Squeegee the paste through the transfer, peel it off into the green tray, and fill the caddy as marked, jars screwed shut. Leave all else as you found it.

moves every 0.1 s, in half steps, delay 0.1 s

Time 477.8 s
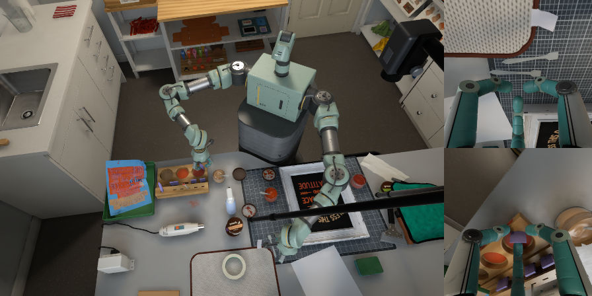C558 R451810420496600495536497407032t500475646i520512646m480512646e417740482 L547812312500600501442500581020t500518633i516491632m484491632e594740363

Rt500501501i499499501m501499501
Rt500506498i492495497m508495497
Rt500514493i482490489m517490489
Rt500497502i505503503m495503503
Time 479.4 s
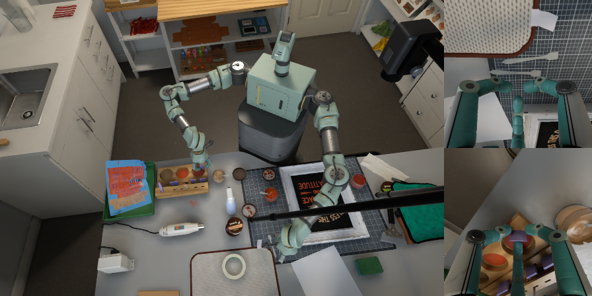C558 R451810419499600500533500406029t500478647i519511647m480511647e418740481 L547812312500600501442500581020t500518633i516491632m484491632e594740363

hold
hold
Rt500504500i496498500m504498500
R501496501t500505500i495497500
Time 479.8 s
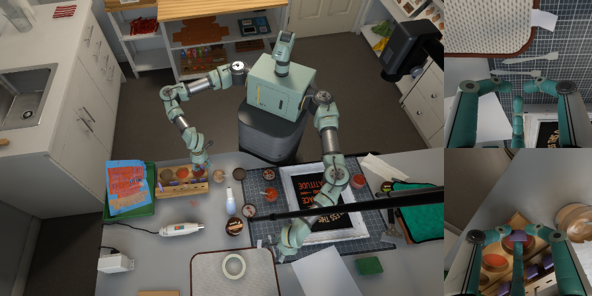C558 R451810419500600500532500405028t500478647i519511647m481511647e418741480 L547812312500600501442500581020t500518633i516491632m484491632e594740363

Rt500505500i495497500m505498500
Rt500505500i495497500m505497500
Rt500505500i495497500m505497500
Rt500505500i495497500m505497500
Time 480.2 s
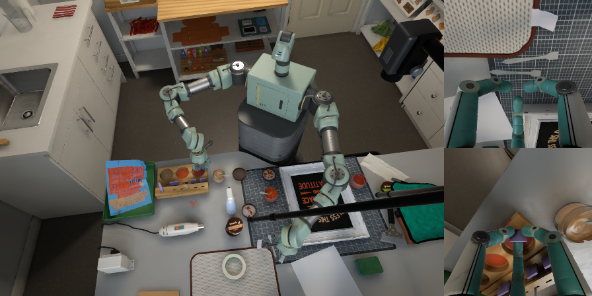C558 R451810419500600500532500405015t500485647i513508647m486508647e418741480 L547812312500600501442500581020t500518633i516491632m484491632e594740363

Rt500505500i495497500m505497500
Rt500505500i494497500m501499500
Rt500500499i494497499
Rt500503498i495498497m505497497
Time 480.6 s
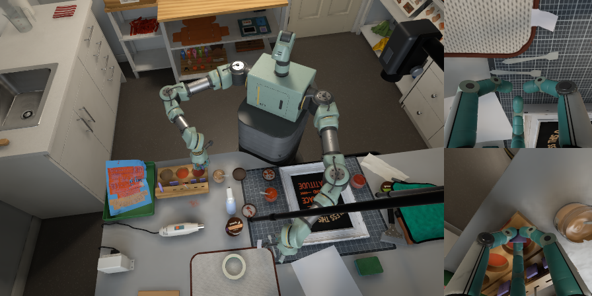C558 R451810419500600500532500405007t500489647i509505648m488507648e418740480 L547812312500600501442500581020t500518633i516491632m484491632e594740363

Rt500507496i491495494m511494494
Rt500511495i487493491m516491491
Rt500511495i486493491m517491491
Rm516491491
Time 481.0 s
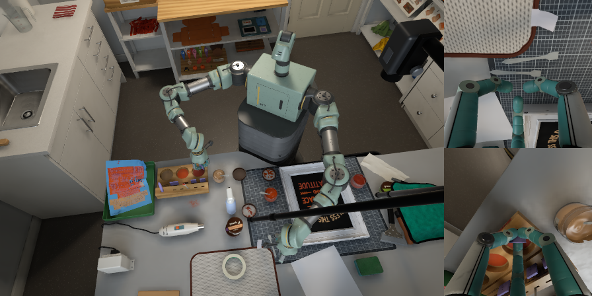C558 R451810419500600500532500405003t500491646i507503646m489506647e418741480 L547812312500600501442500581020t500518633i516491632m484491632e594740363

hold
hold
hold
hold
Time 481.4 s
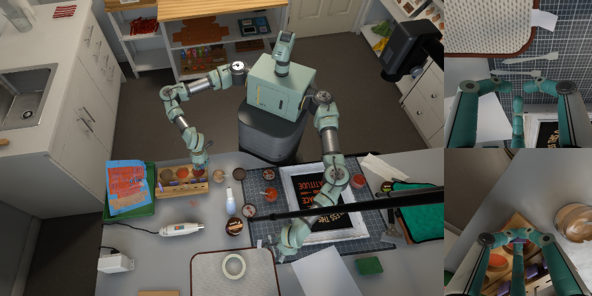C558 R451810419500600500532500405003t500492646i507503646m489506647e418741480 L547812312500600501442500581020t500518633i516491632m484491632e594740363

hold
hold
R500490503
R500482503
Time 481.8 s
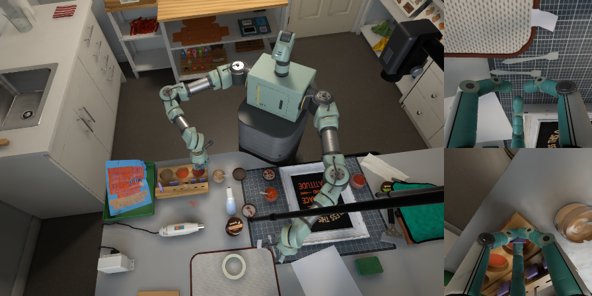C558 R451810419500600500532500405003t500492646i507503646m489506647e418741480 L547812312500600501442500581020t500518633i516491632m484491632e594740363

R500476500
R500474500
R500470500
R501466501
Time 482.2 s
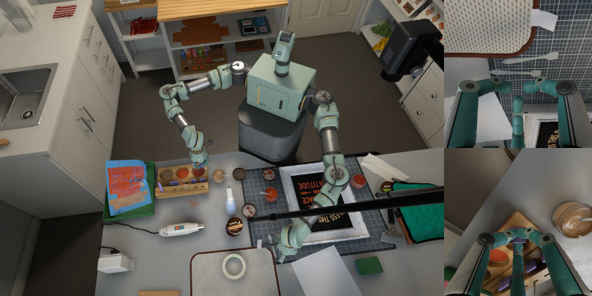C558 R451807419500600500532500405003t500492646i507503646m489506647e418739480 L547812312500600501442500581020t500518633i516491632m484491632e594740363

R501460501
R501458501
R500468503
hold
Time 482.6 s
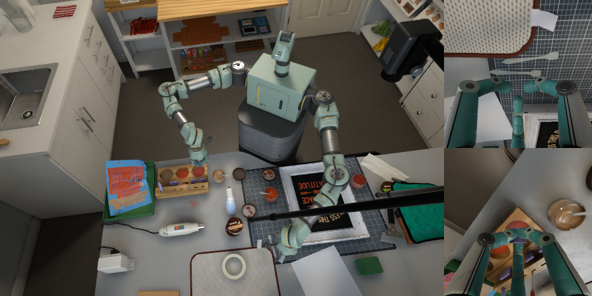C558 R451800419500600500532500405003t500492646i507503646m489506647e418735481 L547812312500600501442500581020t500518633i516491632m484491632e594740363

hold
hold
R531496507495458493500e501496499
R563494514489418485500i486495492e499496504
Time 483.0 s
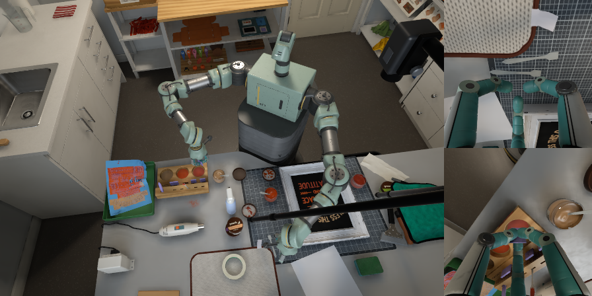C558 R451799419500600500533500405003t500492646i507503646m489506647e418734481 L547812312500600501442500581020t500518633i516491632m484491632e594740363

R586492521484388482500
R587494523479384481500
R586502521474384484500
R580510519469388483500
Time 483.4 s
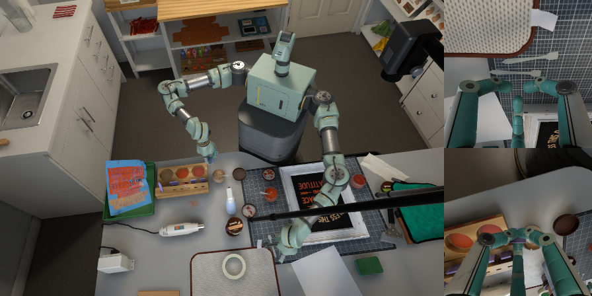C558 R466798422513599494583486446003t500492646i507503646m489506647e417734482 L547812312500600501442500581020t500518633i516491632m484491632e594740363

R574520516464392483500
R569526514459398479500
R566534511452402481500
R561538510451408482500e496550529
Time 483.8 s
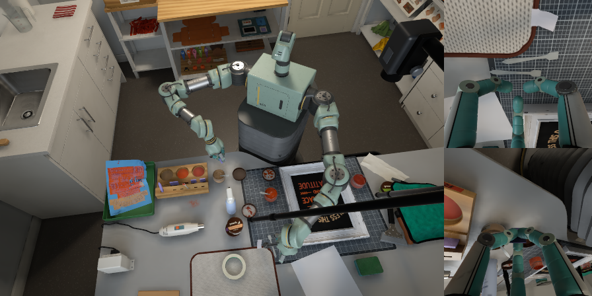C558 R479802424530594486595472514003t500492646i507503646m489506647e416739485 L547812312500600501442500581020t500518633i516491632m484491632e594740363

R549538509457426488500e498538520
R531532507469450493500e499532516
R517528505483474495500e502526507
R509522502
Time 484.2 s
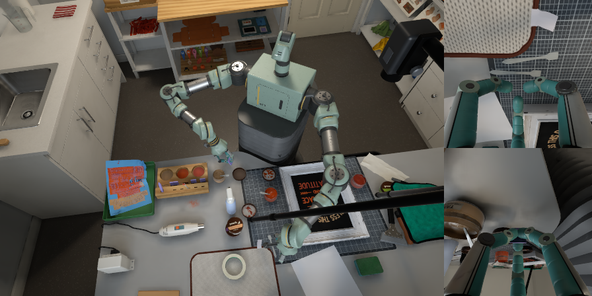C558 R488809425544587480577474558003t500492646i507503646m489506647e416747489 L547812312500600501442500581020t500518633i516491632m484491632e594740363

R503522503
R500520503
R500514503
Rt500507496i490497494m512492493
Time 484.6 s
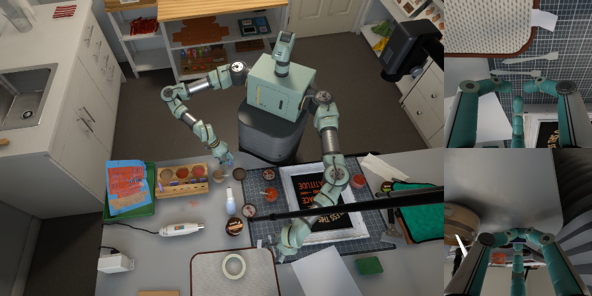C558 R488813425546587480575475561003t500492646i507503646m489506647e416750490 L547812312500600501442500581020t500518633i516491632m484491632e594740363

R497502503499500499500t500502499i496499498m504497498
R493502505497500497500t500499500i501500500m499500500
R489502506497500494500t500498500i502501500m498501500
R488502508495500493500t500497500i503502500m498501500
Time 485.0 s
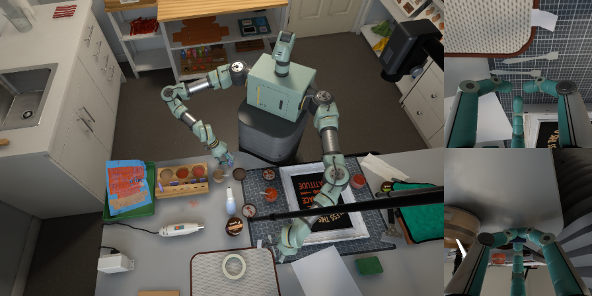C558 R488814426547586479575474561006t500491646i508503647m488507647e416751491 L547812312500600501442500581020t500518633i516491632m484491632e594740363

R488502508497500494500t500496500i503502500m497502500
R486502509498500496500t500488500i511507500m491505499
R486502509498500496500m493504499
R485502508498500496500m496502499
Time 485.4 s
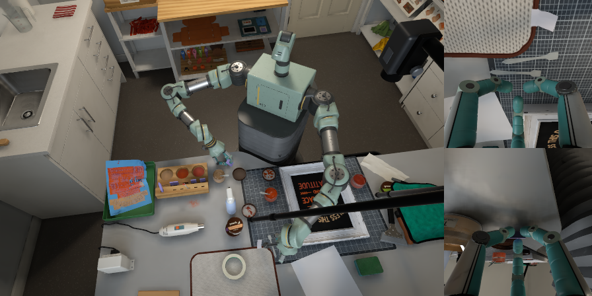C558 R485815427550584477574473561021t500482646i515507646m482510647e415752496 L547812312500600501442500581020t500518633i516491632m484491632e594740363

R485500508498500496500
R483496509
R481484512502500504500i500501500
R477468514506500514500
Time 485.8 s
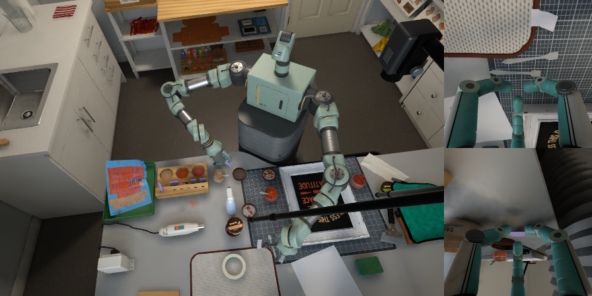C558 R482815428552582477573471562029t500477646i520511646m480511646e415752499 L547812312500600501442500581020t500518633i516491632m484491632e594740363

R474450514510500522500
R474444514511500524500
R481456512508500518500
R490476508505500510500
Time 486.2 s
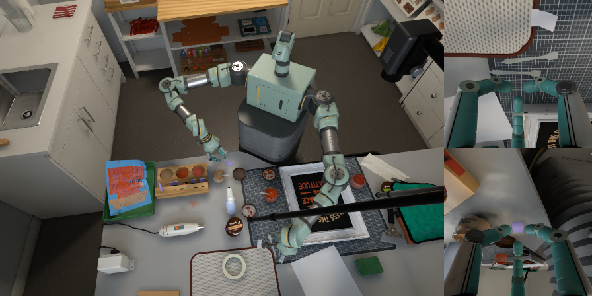C558 R477807430541589481577477560029t500477646i520511646m480511646e414745499 L547812312500600501442500581020t500518633i516491632m484491632e594740363

hold
R501496501501500501500
hold
hold
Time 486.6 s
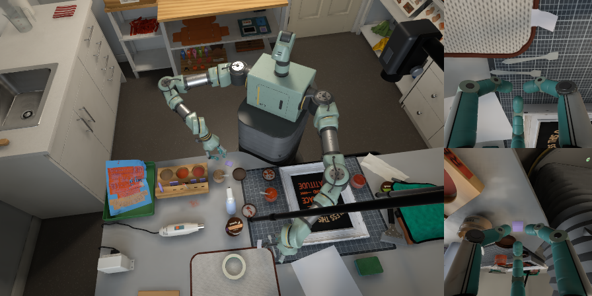C558 R476805431538591483577479560029t500477646i520511646m480511646e414743499 L547812312500600501442500581020t500518633i516491632m484491632e594740363

hold
R485470508 L539484517499488499500t500505500i503497500m496497500
R468440514 L577472532499476499500t500513500i511493500m489493500
R458416510499500499500 L596458552499466501500
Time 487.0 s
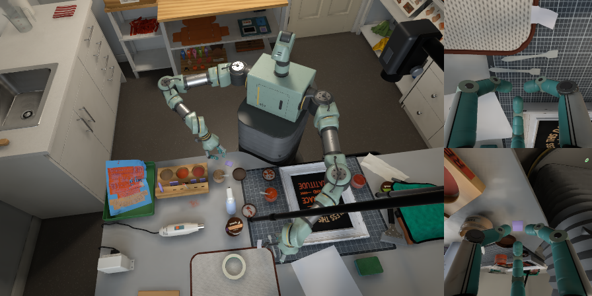C558 R474803431538591483577479560029t500477646i520511646m480511646e414742499 L550811313501600500439500579025t500521633i518490632m482490632e596740363

R462410498498498496500 L583454570500464503500
R460410472497496492500e501460499 L555450582501460501500
R461410451497494489500e503460476 L530450592501456499500i501500500
R460410437497492486500 L508446604501452499500
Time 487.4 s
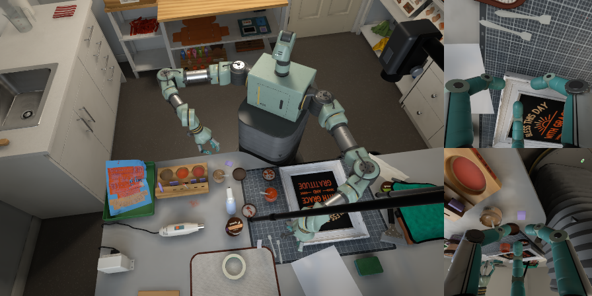C558 R467787430541589482576477561029t500477646i520511646m480511646e413735504 L564803326499600499422500563046t500531633i527484632m473484632e619735366

R461410432495492485500 L496446615501452499500
R463406431494492486500 L486444620501452501500
R464406432494494486500 L477448620501452501500
R466406434494494486500 L467456616503448500500
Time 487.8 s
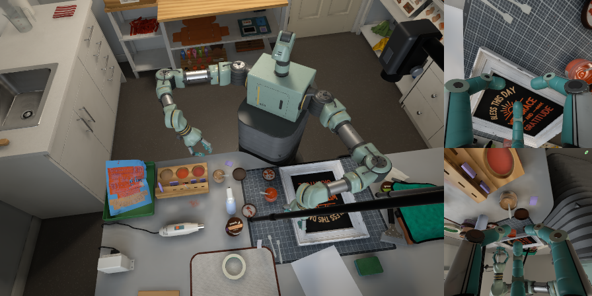C558 R460771417550585482570472565029t500477646i520511646m480511646e414728497 L563793346500600499407500537046t500531633i527485632m473484632e629731369

R464410432494494486500 L456464614503442500500
R463410431492494485500 L440474608503432500500
R464414435494494486500 L430482604503424500500
R477438457495496490500 L417490597501418499500
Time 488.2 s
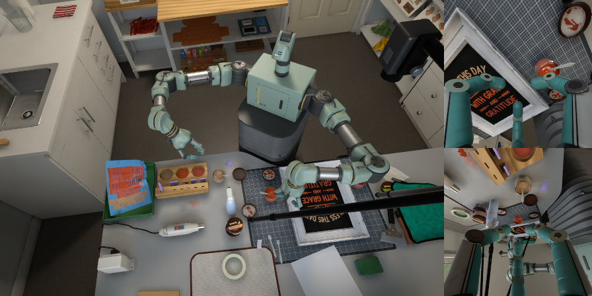C558 R454754404559579481565468569029t500477646i520511646m480511646e417722486 L554787365500600499400500500046t500531633i527485632m473484632e626730368

L408496595500414500500
L401502594500414500500
L400504595501414501500
L400504593501414501500
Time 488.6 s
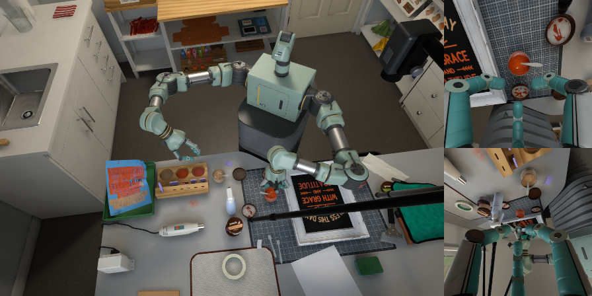C558 R452749400561577481563467571029t500477646i520511646m480511646e419719481 L538787382500600499413500450046t500531633i527485632m473484632e608734364

L398506591501414501500
L399508590500414500500
L401512588500416500500
L408518584499422501500
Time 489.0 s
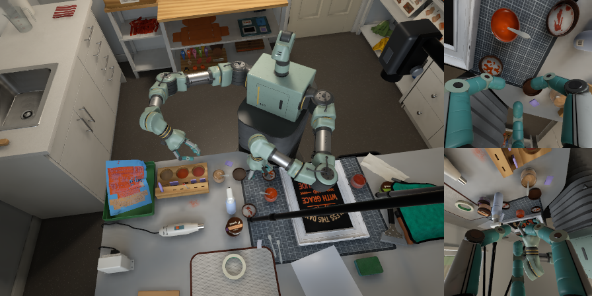C558 R451749400561577481563468571029t500477646i520511646m480511646e419719481 L519789398501600500451500413046t500531633i527485632m473484632e582741365

L412526579499432501500
L420536573500448503500
L425542567501464501500e413536545
L431550561501472501500
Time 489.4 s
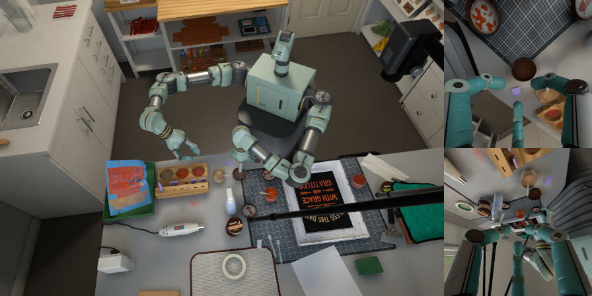C558 R451749400561577481563468571029t500477646i520511646m480511646e419719481 L503794412500600500489500401046t500531633i527485632m473484632e560748372

L432554557500476500500e431532546
L436556555499476501500e434530548
L440552551499478501500
L461536537
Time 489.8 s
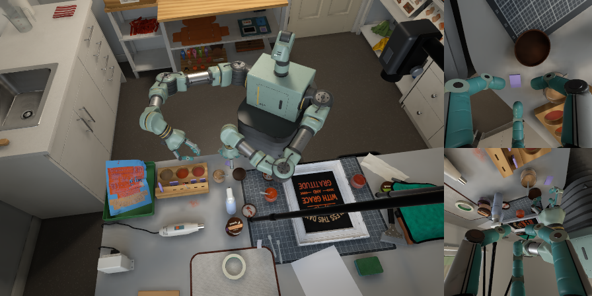C558 R451749400561577481563468571029t500477646i520511646m480511646e419719481 L490804423501600500504500400046t500531633i527485632m473484632e547754380

L480518519500492503500
L495502506500498503500
hold
hold
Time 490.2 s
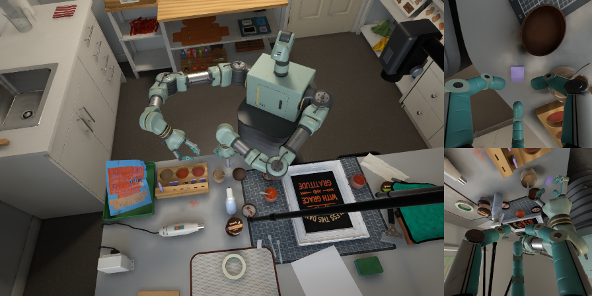C558 R451749400561577481563468570029t500477646i520511646m480511646e419719481 L485808426500600500509500400046t500531633i527485632m473484632e542757385

hold
hold
hold
hold
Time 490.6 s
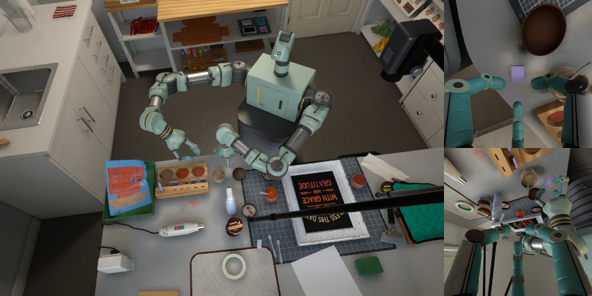C558 R451749400561577480563468571029t500477646i520511646m480511646e419719481 L485808426500600500509500400046t500531633i527485632m473484632e542757385

R506496500 L506498497
hold
hold
R504498501
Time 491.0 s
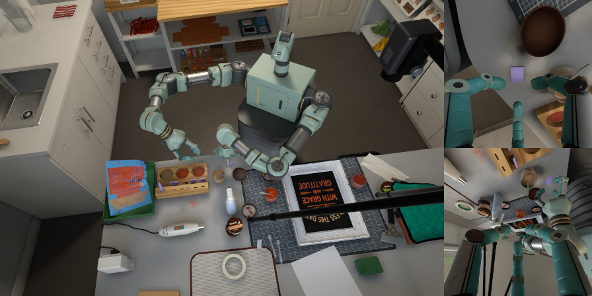C558 R452749400561577481563468570029t500477646i520511646m480511646e419719480 L486808426500600500509500400046t500531633i527485632m473484632e542757385

hold
hold
L503520503e500508503
L502542504e502514504
